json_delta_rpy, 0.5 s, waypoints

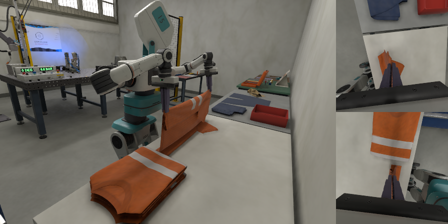R 347 -222 1063, 8 0 -100, -100 4 -8, 4. L 369 409 1062, 20 -1 -98, 98 -4 20, 4. Base. Camera 772 -935 1349, -47 82 -34, 86 51 5

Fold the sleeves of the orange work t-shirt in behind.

{"right": {"position": {"x": -21.5, "y": 0.7, "z": 7.6}, "rotation": {"roll": -0.2, "pitch": -0.4, "yaw": 0.3}, "grip": 0.05}, "left": {"position": {"x": -21.8, "y": 1.3, "z": 8.0}, "rotation": {"roll": -0.1, "pitch": -1.1, "yaw": 0.0}, "grip": 0.00}}
